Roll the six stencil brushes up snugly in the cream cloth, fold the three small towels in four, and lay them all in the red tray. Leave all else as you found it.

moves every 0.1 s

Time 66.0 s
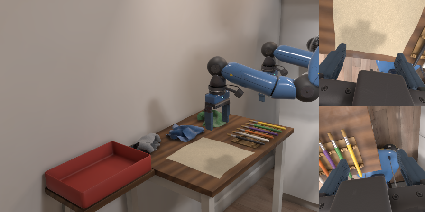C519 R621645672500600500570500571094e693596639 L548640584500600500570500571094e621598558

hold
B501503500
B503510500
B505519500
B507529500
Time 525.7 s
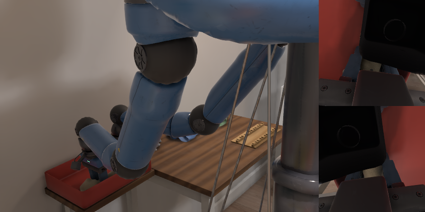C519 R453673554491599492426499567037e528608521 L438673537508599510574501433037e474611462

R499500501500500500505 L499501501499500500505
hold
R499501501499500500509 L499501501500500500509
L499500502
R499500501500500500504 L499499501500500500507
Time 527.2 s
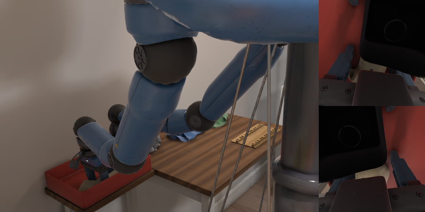C519 R451673555492599491426500567068e526606523 L436674539508599509574500433068e472608465

R499500501 L499499501
hold
hold
hold
hold
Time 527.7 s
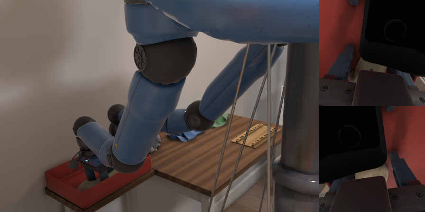C519 R451673556492599491426500567068e525606523 L436673539508599509574500433068e472608465

R501496499 L501497499
R502493498 L502493498
R502490498 L502489498
R501488499 L501488499
R500486500 L500487500
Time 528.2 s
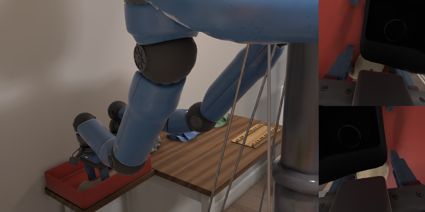C519 R451669555492599491426500567068e526607522 L436669539508599509574500433068e472609465

R500486500 L500486500
R500486500 L500485500
R500484500 L500485500
R501481499 L501482499
R502478498 L502478498
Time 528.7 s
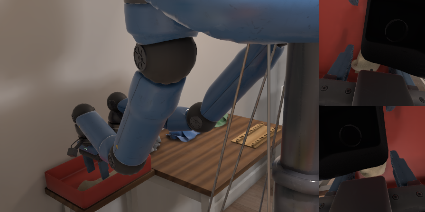C519 R451661555492599491426500567068e526607522 L436661538508599509574500433068e472609465

R503477497 L503476497
R503476496 L504476497
R504475496 L504475496
R504475497 L504476496
R503485498 L502485498
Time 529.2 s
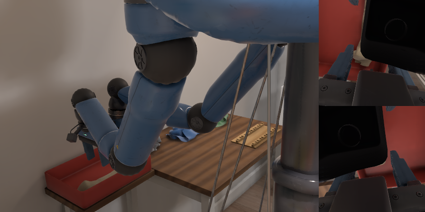C519 R453647553492599491426500567068e527607522 L438648537508599509574500433068e473609464

R501495499
hold
L500500500
B500499500
B500492500
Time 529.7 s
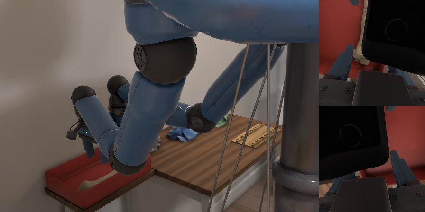C519 R453646553492599491426500567068e527607522 L438646537508599509574500433068e473609465

B500481500
B500475500
B500481500
R502500502
L498500498500500500500 B500499500
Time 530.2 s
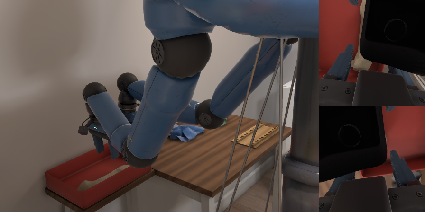C519 R461646561491599490426500567068e533607528 L446646544508599508574500433068e479609471

hold
B500499501
B500497500
B500495499
B500494499
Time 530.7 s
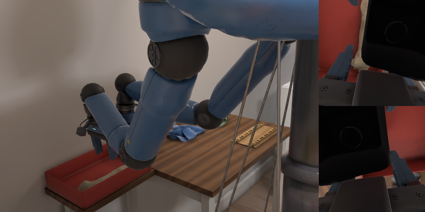C519 R459646559492599491426500567068e533607529 L444646543508599509574500433068e479609472

B500493500
B500493500
B500493500
B500492500
B500491500
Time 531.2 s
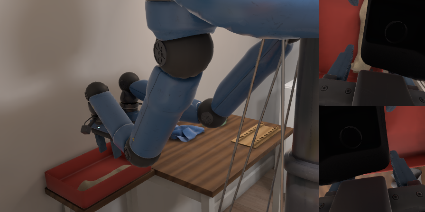C519 R462646562492599491426500567068e536607532 L447646546508599509574500433068e482609475

B500490500
B500490500
B500490500
B500490500
B500490500
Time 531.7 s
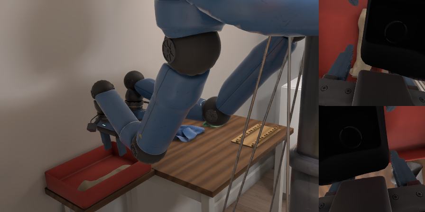C519 R467646567492599491426500567068e540607536 L452646550508599509574500433068e486609479

B500490500
B500489500
B500489500
B500489500
B500490500
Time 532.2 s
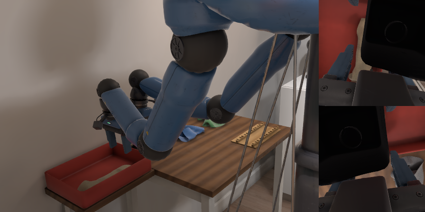C519 R471646571492599491426500567068e544607540 L456646555508599509574500433068e490609483

B500490500
B500491500
B500491500
B500491500
B500492500
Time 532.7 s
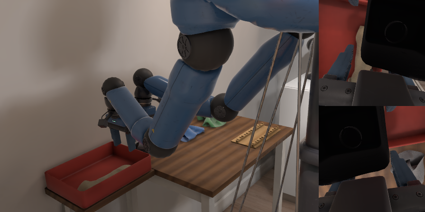C519 R475646575492599491426500567068e548607544 L460646558508599509574500433068e494609487

B500493500
B500493500
B500494500
B500495500
B500496500
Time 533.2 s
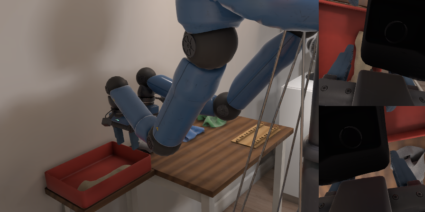C519 R477646577492599491426500567068e550607546 L462646561508599509574500433068e496609489

B500496500
B500497500
hold
hold
hold
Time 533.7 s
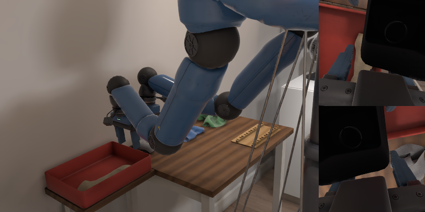C519 R478646578492599491426500567068e551607547 L463646562508599509574500433068e497609490

hold
hold
hold
hold
hold
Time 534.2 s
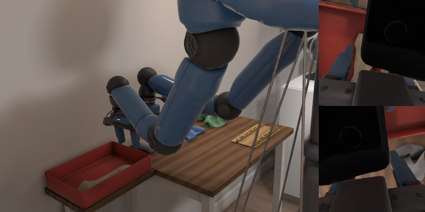C519 R478646578492599491426500567068e551607547 L463646562508599509574500433068e497609490

hold
hold
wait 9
B494500501
B483500502
B475500502
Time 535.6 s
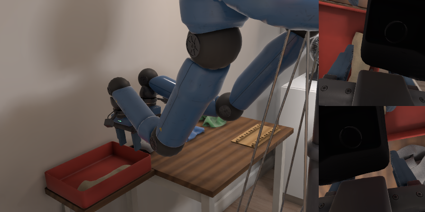C519 R480647575493599490425501567068e553607545 L465647559509599508575499433068e499609488

B478500501
B489498501
B499489500
B503475500
B502462499
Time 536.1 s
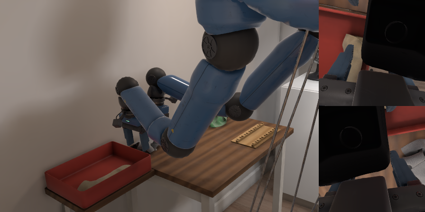C519 R486646574492599492425500566068e561607544 L472646557508599510575500433068e507609487

B501453499
B500449499
B499452500
B498462500
B499476500
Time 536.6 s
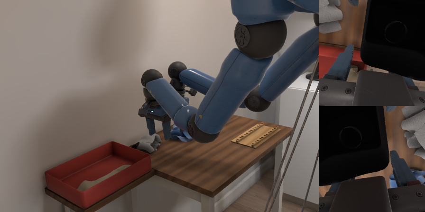C519 R507646595491599490425500567068e578607562 L492646578508599508574500433068e525609505

B501490500
B503491500
B507479500
B510465501
B511459500
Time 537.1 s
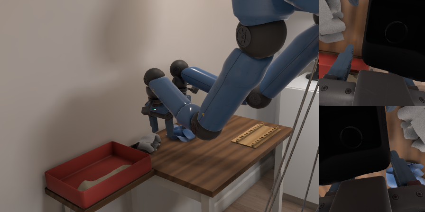C519 R509646600493599492425500566068e584607572 L494646584509599510575500433068e530609514

B509463499
B505477500
hold
hold
hold
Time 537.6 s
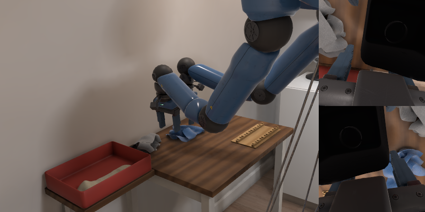C519 R516646611492599491425500566068e590607581 L501646595508599509575500433068e536609524

hold
hold
hold
hold
hold
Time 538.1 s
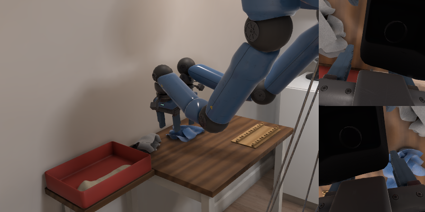C519 R517646612492599490425500567068e590607581 L502646596508599508575500433068e536609524

hold
hold
R501502501 L501502501
R501509502e500509500 L501509502e500509500
R501517501e500518500 L501517501e500518500
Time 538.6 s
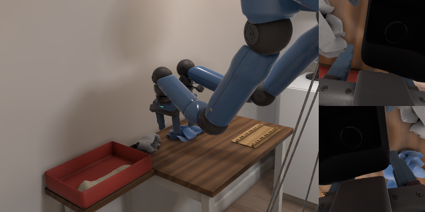C519 R516649612492599491425500566068e589608581 L501649595508599509575500433068e536610523

R500522499e500522500 L500522499e500522500
R499522499e500521500 L499521499e500521500
R500518499e500520500 L500518499e500520500
R500510500e499514500 L500510500e500514501
hold
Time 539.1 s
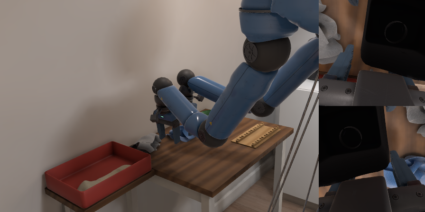C519 R516658611492599491425500566068e589619581 L501658595508599509575500433068e536621523

hold
hold
hold
hold
R511499501497504504496 L490503499499501501494
R522497503493509509492 L479505499498501502488
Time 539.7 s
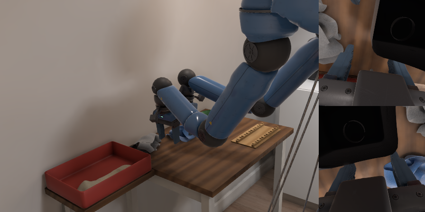C519 R516658611491599490426500567068e592621581 L501658595508599509574500433068e535620524

R526497504492511511500 L475505500498501502500
R525497504492510510495 L475506500498501502487
R525497503492510510500 L475506499498501503500
R525496503492510510497 L475506499498501503494
R525496503492510510500 L475505499498501502500
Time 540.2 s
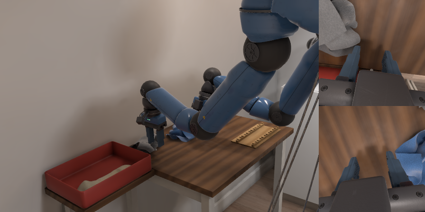C519 R530656613469593480441498581054e609630578 L487662595504600504573500432044e528615527

R524496504492510510496 L474505499498502502494
R525496504492510510500 L475505499497502503500
R523496504493509510500 L477505499498501503500
R514497502496506506500 L486503500
hold
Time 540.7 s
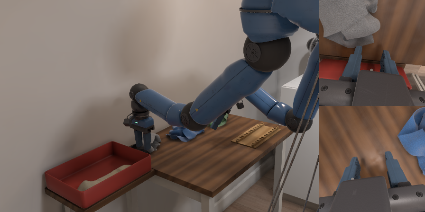C519 R543654616448582475457500590050e622634573 L474665594500600500571500430038e522609531

L499499500
hold
hold
hold
R501500500 L501500501
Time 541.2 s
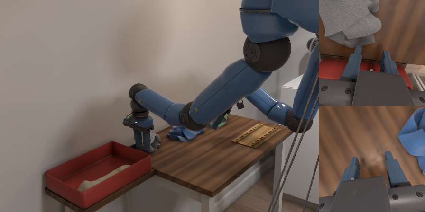C519 R543654616448582476457500590050e622634573 L473665594500600500571500430038e522609531

R502500501 L502500501
hold
hold
hold
L500507501
L499514502
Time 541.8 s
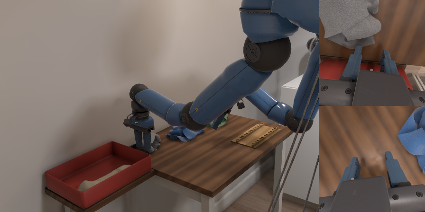C519 R544654616448582476457500590050e623634573 L474666595500600500571500430038e522609531

L499517503
L499516503499500500500
L500512501
L500507500
L500506500
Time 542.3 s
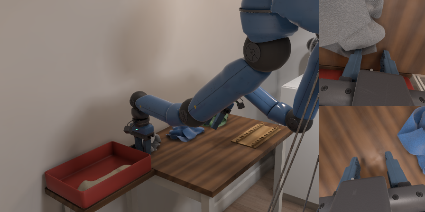C519 R544654616448582476457500590050e623634573 L473673596500600499571499430038e521606533

L500505500
L500503500
R500500500
hold
hold
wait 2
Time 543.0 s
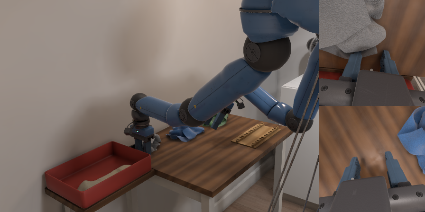C519 R544654616448582476457500590050e623634573 L473675596500600499571499430038e521606533

L500500499
hold
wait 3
L500500500
L500501500
hold
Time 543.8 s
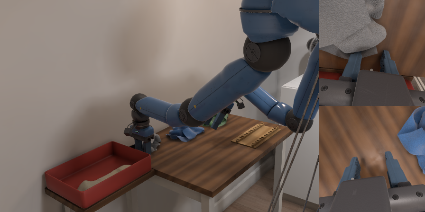C519 R544654616448582476457500590050e623634573 L473676596500600499571499430038e521606533

L500500500500500500497
hold
L499500501500500500493
hold
L498500501
L498501502500500500497
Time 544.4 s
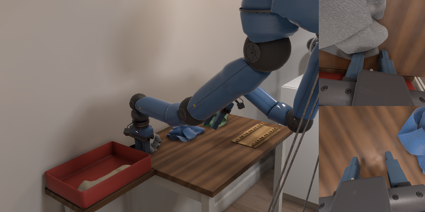C519 R544654616448582476457500590050e623634573 L473676596500600499571499430031e520605534

L499501502500500500494
L499501501
L499501501500500500496
L499501501
L499501501500500500497
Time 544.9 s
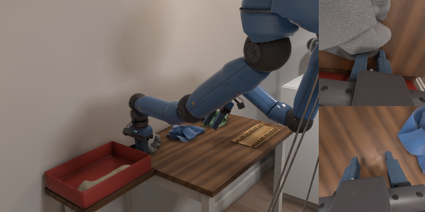C519 R544654616448582476457500590050e623634573 L472676597500600499571500430021e519603535

L498502501
L498502501500500500497
L499502501
L499501501500500500496
L498501502
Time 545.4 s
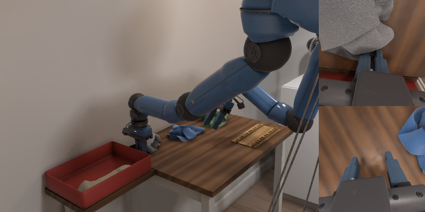C519 R544654616448582476457500590050e623634573 L471676598500600500571500430011e519602536

L498501502500500500497
hold
L499501501500500500497
L498501501
L498501501
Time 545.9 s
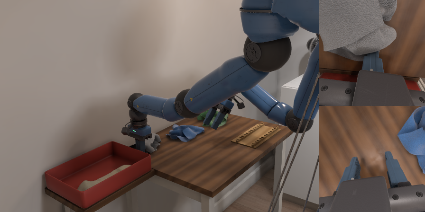C519 R544654616448582476457500590050e623634573 L470676598500600499571500430000e518600537

L498501501
L499501501
hold
L500502500
hold
hold
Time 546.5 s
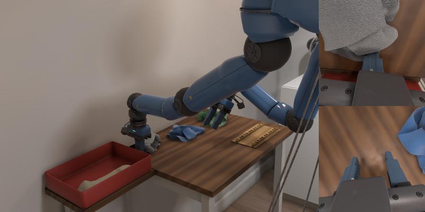C519 R544654616448582476457500590050e623634573 L470676599500600500571500430000e517599537

hold
L501497500
L503494500
L503491499
L503490497501500500500
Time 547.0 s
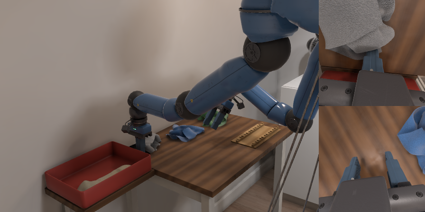C519 R544654616448582476457500590050e623634573 L471673599500600500571500430000e518601536

L503489497
L504490496
L504490497
L504492497
L502494498
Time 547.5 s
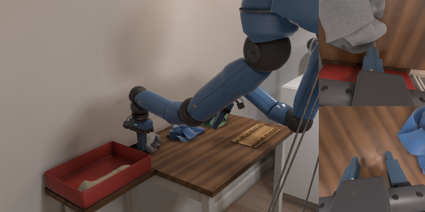C519 R544654616448582476457500590050e623634573 L473668597500600500571500430000e521606533

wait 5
L500500499
hold
hold
hold
L498500501500500500519
L496501502500500500537
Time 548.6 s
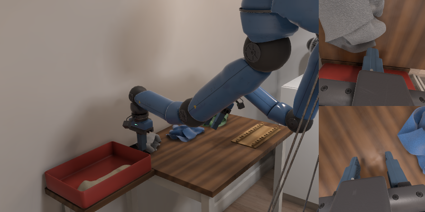C519 R544654616448582476457500590050e623634573 L472668597500600500571500430000e521606533

L495501503
L495501503500500500540
L495500502500500500539
L496500502
hold
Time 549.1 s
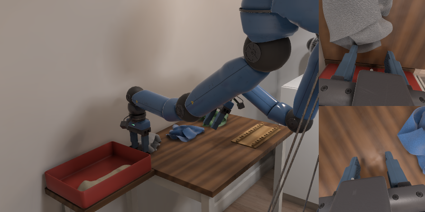C519 R544654616448582476457500590050e623634573 L470669598500600500571500430056e518602535

hold
hold
hold
L499504501500496500497
L497507503499492500494
L496508503500491500500
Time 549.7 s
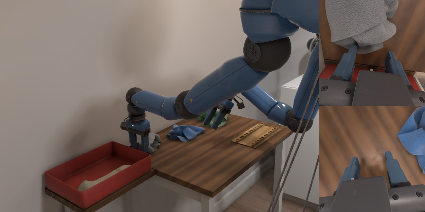C519 R544654616448582476457500590050e623634573 L469670599500600500574500433056e517600537

L497507503500492500500
L499508501500495500500
L500506501
L500507499
L500506500
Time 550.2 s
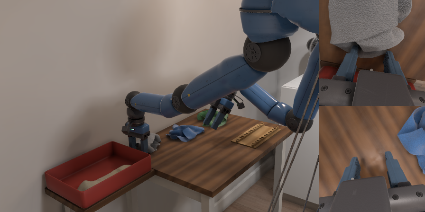C519 R544654616448582476457500590050e623634573 L468674600500600500580500440050e516596539

hold
hold
hold
hold
L500501500
hold
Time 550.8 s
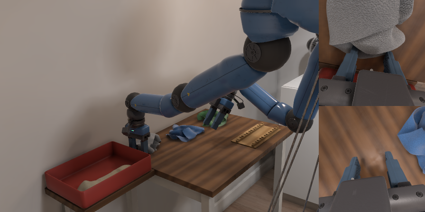C519 R544654616448582476457500590050e623634573 L468676600500600500580500440050e515595539

L500501500
L500502499
L500503499
hold
L501503499499500500496
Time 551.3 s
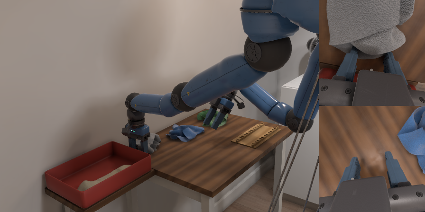C519 R544654616448582476457500590050e623634573 L468676600500600500580500440050e515595539

hold
hold
L501504499
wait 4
L501503498
hold
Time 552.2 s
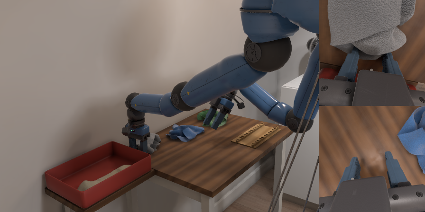C519 R544654616448582476457500590050e623634573 L468676600500600500580500440046e515594539

hold
L501504498
hold
hold
L501503498
hold
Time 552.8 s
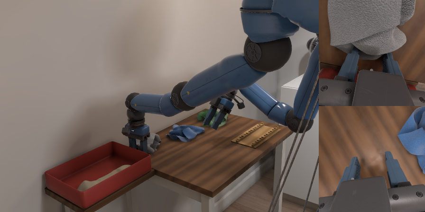C519 R544654616448582476457500590050e623634573 L468676600500600500580500440046e515594539

hold
L501504498
hold
hold
L501503498
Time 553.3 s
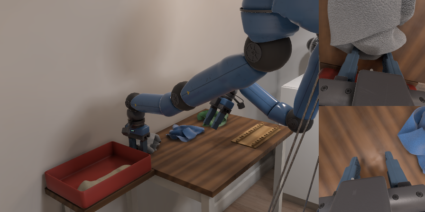C519 R544654616448582476457500590050e623634573 L468676600500600500580500440046e515594539

hold
hold
L501504498
hold
L501503498
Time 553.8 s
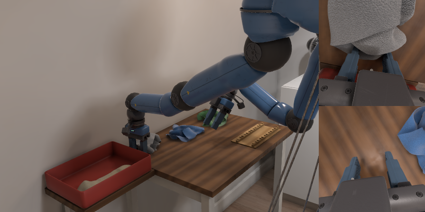C519 R544654616448582476457500590050e623634573 L468676600500600500580500440046e515594540

hold
hold
L501504498
hold
hold
